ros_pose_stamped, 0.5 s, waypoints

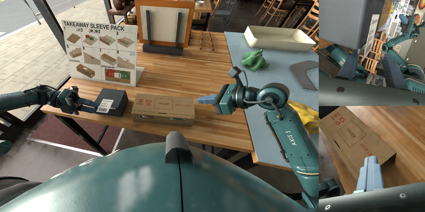R 441 -118 133, 38 69 -62, 87 -49 0, 0. L 386 305 89, -1 -97 -25, -1 -25 97, 40. Base. Head 7 52. Camera 104 9 506, 61 7 -79, 11 -99 0
right_pose: {position: {x: 0.4408, y: -0.1184, z: 0.1334}, orientation: {x: -0.775, y: -0.455, z: -0.378, w: 0.222}}
right_gripper: {position: 0.0000}
left_pose: {position: {x: 0.3858, y: 0.3055, z: 0.0889}, orientation: {x: 0.791, y: -0.005, z: 0.000, w: 0.611}}
left_gripper: {position: 0.0400}
base: {forward: 0.0000, left: 0.0000, turn_left: 0.000}
head: {pan: 0.114, tilt: 0.908}

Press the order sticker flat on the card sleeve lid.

right_gripper: {position: 0.0003}
left_pose: {position: {x: 0.3860, y: 0.3055, z: 0.0887}, orientation: {x: 0.791, y: -0.005, z: 0.000, w: 0.612}}
left_gripper: {position: 0.0000}
